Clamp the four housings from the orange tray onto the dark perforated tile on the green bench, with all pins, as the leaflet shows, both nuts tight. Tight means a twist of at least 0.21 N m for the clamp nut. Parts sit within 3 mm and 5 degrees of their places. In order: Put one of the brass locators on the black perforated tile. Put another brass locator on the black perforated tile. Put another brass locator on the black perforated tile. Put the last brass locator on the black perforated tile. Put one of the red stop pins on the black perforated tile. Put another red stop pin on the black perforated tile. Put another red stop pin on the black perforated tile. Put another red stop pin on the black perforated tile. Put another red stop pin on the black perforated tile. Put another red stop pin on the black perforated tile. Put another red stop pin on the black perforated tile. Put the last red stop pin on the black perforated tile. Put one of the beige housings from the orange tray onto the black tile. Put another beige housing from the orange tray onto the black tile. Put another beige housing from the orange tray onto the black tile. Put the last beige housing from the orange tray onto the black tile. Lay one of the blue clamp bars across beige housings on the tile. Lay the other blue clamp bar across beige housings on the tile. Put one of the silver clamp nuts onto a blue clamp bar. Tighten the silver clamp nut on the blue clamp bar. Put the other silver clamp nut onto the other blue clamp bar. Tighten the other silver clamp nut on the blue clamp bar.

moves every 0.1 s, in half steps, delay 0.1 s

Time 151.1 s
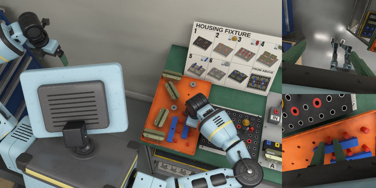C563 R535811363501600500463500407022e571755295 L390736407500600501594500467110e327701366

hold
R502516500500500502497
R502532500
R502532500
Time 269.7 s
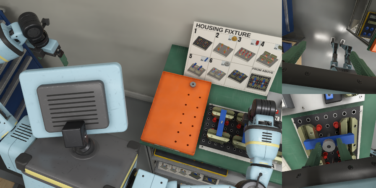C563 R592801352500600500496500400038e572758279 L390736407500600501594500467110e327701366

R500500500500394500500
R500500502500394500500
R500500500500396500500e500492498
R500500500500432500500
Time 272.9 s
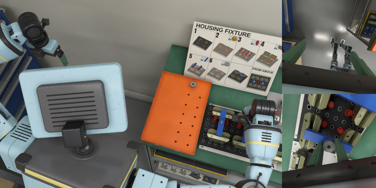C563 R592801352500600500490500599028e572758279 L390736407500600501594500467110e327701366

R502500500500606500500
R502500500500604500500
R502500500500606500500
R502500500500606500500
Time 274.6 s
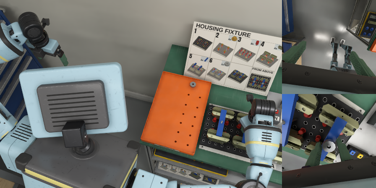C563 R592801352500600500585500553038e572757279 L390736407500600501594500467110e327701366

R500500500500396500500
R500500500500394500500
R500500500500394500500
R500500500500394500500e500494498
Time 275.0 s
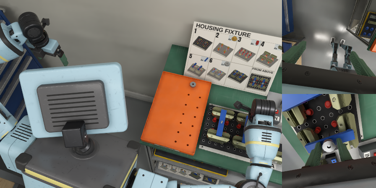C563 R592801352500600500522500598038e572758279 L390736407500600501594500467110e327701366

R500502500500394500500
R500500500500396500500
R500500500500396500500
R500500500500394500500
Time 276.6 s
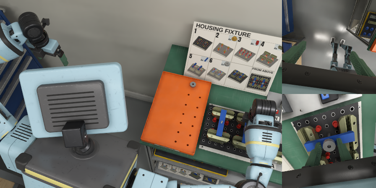C563 R592801352499600500486500401038e572758279 L390736407500600501594500467110e327701366

R500500500502394500500
R500500500500396500500
R502500500500398500500
R500500500500430500500
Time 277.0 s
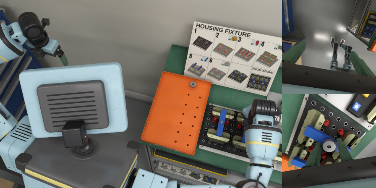C563 R592801352499600500561500421038e572758280 L390736407500600501594500467110e327701366

R500500500500472500500
hold
R500500500500500500462
hold
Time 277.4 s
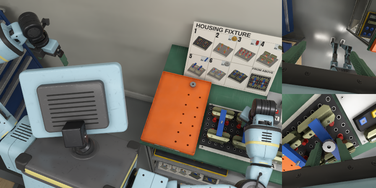C563 R592801352499600500577500436038e572758280 L390736407500600501594500467110e327701366

hold
hold
R500500500500504500500
R500500500500536500500
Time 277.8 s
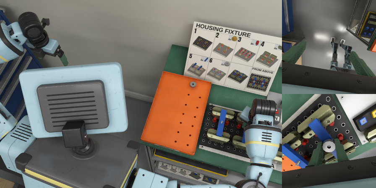C563 R592801352499600500577500436028e572758280 L390736407500600501594500467110e327701366

R500500500500578500500e500494498
R500500500500602500500
R500500500500606500500
R500500500500606500500
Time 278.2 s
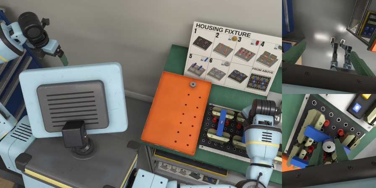C563 R592801352499600500528500404028e572758279 L390736407500600501594500467110e327701366

R500500500500606500500
R500500500500606500500
R500500500500604500500e500496498
R500500500500604502500
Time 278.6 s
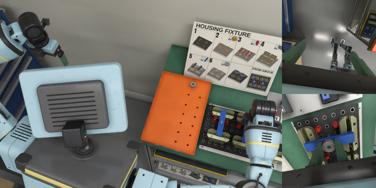C563 R592801352500600500450500413028e572758279 L390736407500600501594500467110e327701366

R500500502500606502500
R500500502500606500500
R500500502500604500500
R500500502500606502500e501494504
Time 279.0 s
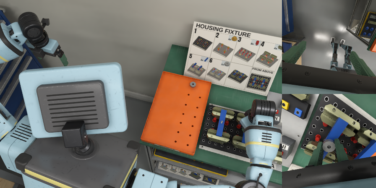C563 R592801352500600501403500475028e572758279 L390736407500600501594500467110e327701366

R500500502500608502500
R500500502500606502500
R500500502500606502500
R500500502500604502500
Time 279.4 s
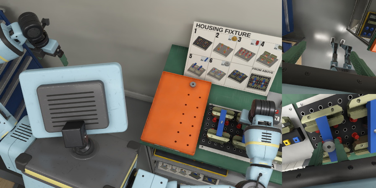C563 R592801352500600500415500553028e572758279 L390736407500600501594500467110e327701366

R500500502500606502500
R502500502500606502500e500496500
R502500500500606500500
R502500500500606500500
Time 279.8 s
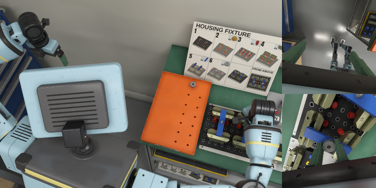C563 R592801352499600500479500598028e572758279 L390736407500600501594500467110e327701366

R502500500500608500500
R502500500500608500500
R502500500500606500500
R500500500500604500500e500494498
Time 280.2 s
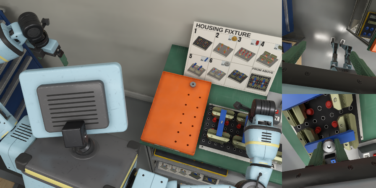C563 R592801352499600500557500582028e572758279 L390736407500600501594500467110e327701366

R500500500500602500500
R500500500500570500500
R500500500500528500500
hold
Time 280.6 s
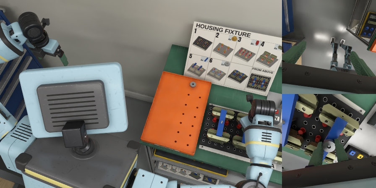C563 R592801352500600500594500535028e572758279 L390736407500600501594500467110e327701366

hold
R500500500500498500514
R500500500500498500510
hold
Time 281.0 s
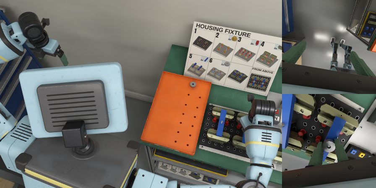C563 R592801352500600500594500535035e572758279 L390736407500600501594500467110e327701366

hold
R500500500500498500500
R500500500500464500500
R500500500500422500500
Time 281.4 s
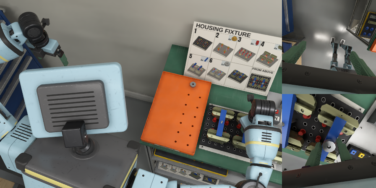C563 R592801352500600500589500545038e572758279 L390736407500600501594500467110e327701366

R500500500500400500500
R500500500500394500500
R500500500500394500500e500494498
R500500500500396500500
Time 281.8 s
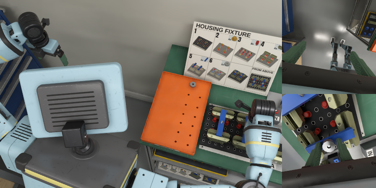C563 R592801352500600500531500595038e572758279 L390736407500600501594500467110e327701366

R500498500500396500500
R500500500500394500500
R500500500500392500500
R500500500500396500500
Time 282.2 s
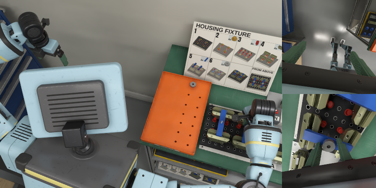C563 R592801352499600500453500588038e572758279 L390736407500600501594500467110e327701366

R500500500500394500500
R500500500500394500500e500494498
R500502500500394500500
R500500500502394500500
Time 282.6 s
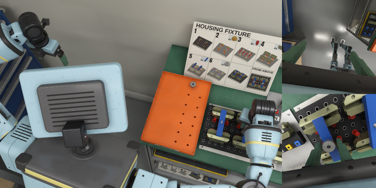C563 R592801352499600500404499528038e572757279 L390736407500600501594500467110e327701366

R500500500500394500500
R502500500500394500500
R500500500500394500500
R500500500502394500500
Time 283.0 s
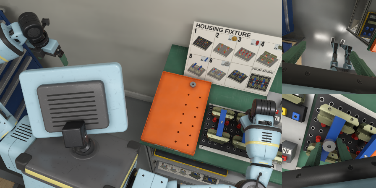C563 R592801352499600500413499450038e572758279 L390736407500600501594500467110e327701366

R500500500502394500500e500494498
R500500500500396498500
R500498500500394498500
R500502500500394500500
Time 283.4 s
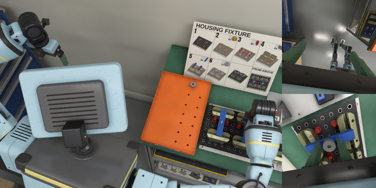C563 R592801352499600500476500403038e572758279 L390736407500600501594500467110e327701366

R500500500500394500500
R500500500500394500500
R500500500502396500500e501494496
R500500500502396500500
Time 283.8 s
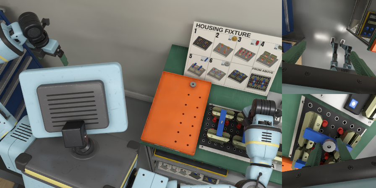C563 R592801353499600500553501415038e572758279 L390736407500600501594500467110e327701366

R500498500500430500500
R500500500500472500500
hold
R500500500500502500462
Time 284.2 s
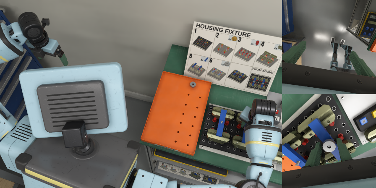C563 R592801352499600500577501437038e572757279 L390736407500600501594500467110e327701366

hold
hold
hold
R500500500500502500500
R500500500500536500500
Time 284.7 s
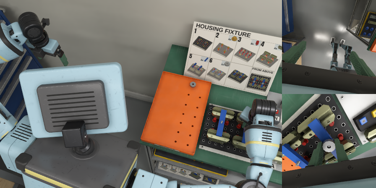C563 R592801352499600500577501436028e572757279 L390736407500600501594500467110e327701366

R500500500500578500500
R500500500500600500500
R500500500500606500500
R500500500500606500500
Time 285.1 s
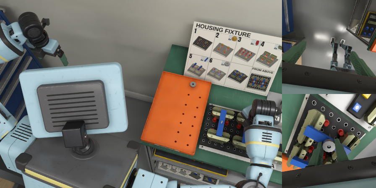C563 R592801352499600500528501404028e572758279 L390736407500600501594500467110e327701366

R500500500498604500500e500494500
R500500500498604500500
R500500500500606502500
R500500500500608502500
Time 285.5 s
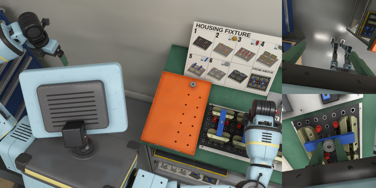C563 R592801352500600501451500413028e572758279 L390736407500600501594500467110e327701366

R500500500498606502500
R500500502498604502500
R500500502500604502500e500498500
R500500502500606502500
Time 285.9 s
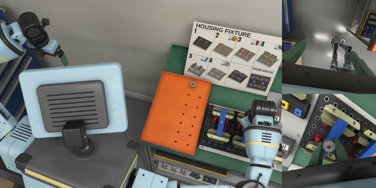C563 R592801352500600500403500475028e572758279 L390736407500600501594500467110e327701366

R500500502500606502500
R500500502500608502500
R500500502500608502500e500496500
R500500502500606502500
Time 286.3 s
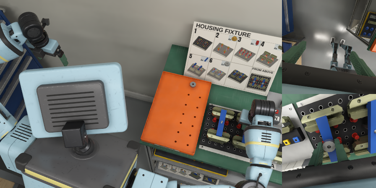C563 R592801352500600500416500554028e572758279 L390736407500600501594500467110e327701366

R500500502500604502500
R502500500500606502500
R502500500500606500500
R502500500500606500500e500496498
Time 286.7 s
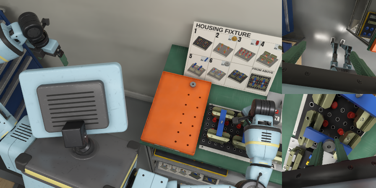C563 R592801352499600500480500598028e572758279 L390736407500600501594500467110e327701366

R502500500500606500500
R502500500500606500500
R502500500500606500500
R500500500500608500500
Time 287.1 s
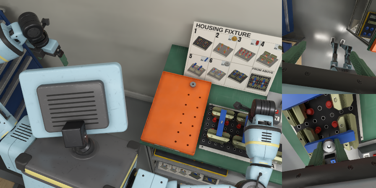C563 R592801352499600500556500583028e572758279 L390736407500600501594500467110e327701366

R500500500500604500500
R500500500500568500500e500494498
R500500500500528500500
hold
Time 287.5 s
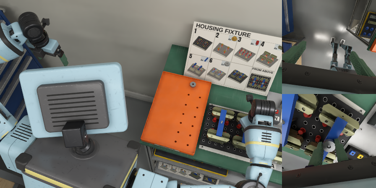C563 R592801352500600500594500535028e572757279 L390736407500600501594500467110e327701366

hold
R500500500500498500514
R500500500500498500510
hold
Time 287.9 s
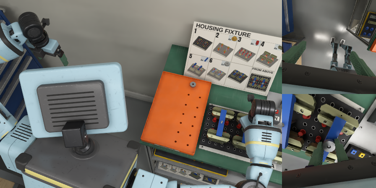C563 R592801352500600500594500535038e572757279 L390736407500600501594500467110e327701366

hold
R500500500500498500500
R500500500500464500500
R500500500500422500500
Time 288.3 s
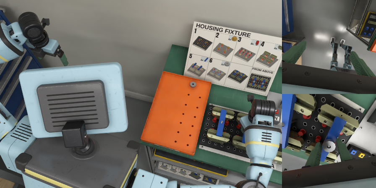C563 R592801352500600500592500539038e572757279 L390736407500600501594500467110e327701366

R500500500500400500500
R500500500500394500500
R500500500500394500500
R500500500500396500500
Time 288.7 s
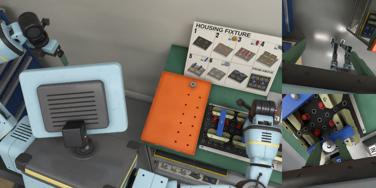C563 R592801352500600500541500591038e572758279 L390736407500600501594500467110e327701366

R500500500500394500500e500494498
R500500500500394500500
R500500500500394500500
R500502500500394500500
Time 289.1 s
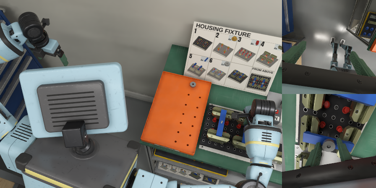C563 R592801352499600500463500593038e572758279 L390736407500600501594500467110e327701366

R500500500500394500500
R500500500500394500500
R500500500502394500500e501492496
R500500500502394500500
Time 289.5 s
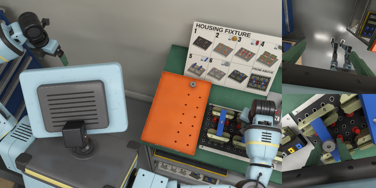C563 R592802352499600500407499538038e572757279 L390736407500600501594500467110e327701366

R500498500500394500500
R500500500500396500500
R502500500500394498500
R500500500500394498500
